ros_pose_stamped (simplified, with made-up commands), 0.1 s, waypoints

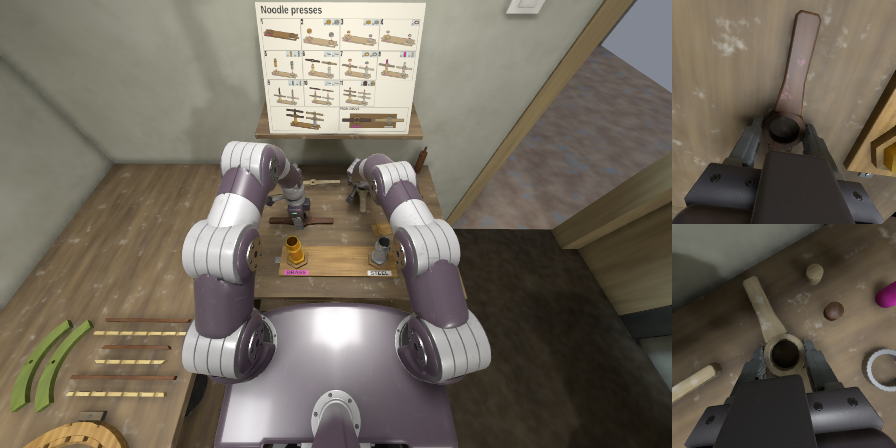R 679 -113 20, 48 -17 -86, -33 -94 1, 55. L 510 138 17, 0 0 -100, -100 1 0, 57. Base. Head 0 57. Camera 14 0 753, 54 0 -84, 0 -100 0
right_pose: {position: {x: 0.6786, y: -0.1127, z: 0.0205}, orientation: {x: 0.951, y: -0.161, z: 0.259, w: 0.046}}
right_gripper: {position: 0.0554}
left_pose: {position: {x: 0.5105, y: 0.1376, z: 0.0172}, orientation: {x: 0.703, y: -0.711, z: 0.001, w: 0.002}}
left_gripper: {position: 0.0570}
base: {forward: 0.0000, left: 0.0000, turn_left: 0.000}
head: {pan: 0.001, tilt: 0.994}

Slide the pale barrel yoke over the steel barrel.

right_pose: {position: {x: 0.6782, y: -0.1126, z: 0.0248}, orientation: {x: 0.952, y: -0.159, z: 0.259, w: 0.046}}
right_gripper: {position: 0.0461}
left_pose: {position: {x: 0.5109, y: 0.1376, z: 0.0172}, orientation: {x: 0.705, y: -0.709, z: 0.000, w: 0.002}}
left_gripper: {position: 0.0462}
base: {forward: -0.0003, left: -0.0001, turn_left: 0.000}
head: {pan: -0.016, tilt: 0.991}
